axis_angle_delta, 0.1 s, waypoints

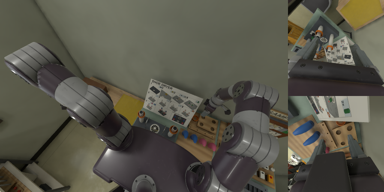R 508 -207 223, 0 1 -100, 98 -20 -1, 65. L 145 436 353, 25 -37 -90, 82 57 -1, 94. Base. Camera 3 32 985, 47 24 -85, 45 -89 0

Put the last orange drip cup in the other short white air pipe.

right position: 1.7 -2.4 -4.7; rotation: -0.11 -0.13 0.99 6.6
left position: 0.0 0.0 0.0; rotation: 0.67 0.72 0.18 0.2
base: 0.0 0.0 0.0
